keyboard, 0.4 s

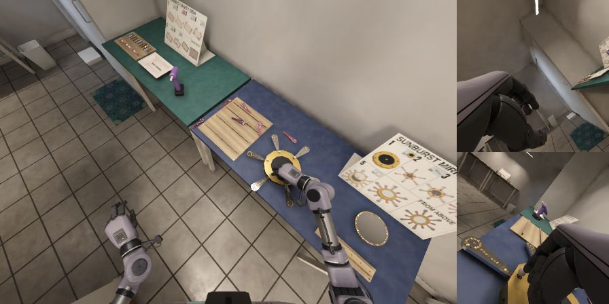R 231 742 210, -28 92 28, -65 -40 65, 0, tips 21 44 80, 21 51 126, 5 44 74, -11 40 66, -27 37 59. L -399 644 42, -44 64 63, 37 77 -53, 34, tips 15 -22 125, 23 -72 125, 5 -72 125, -11 -40 66, -27 -38 59. Base. Head 0 66. Camera 787, 0 91 41, 100 0 0

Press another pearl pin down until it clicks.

R> f4 s1 index -1 -6 -2
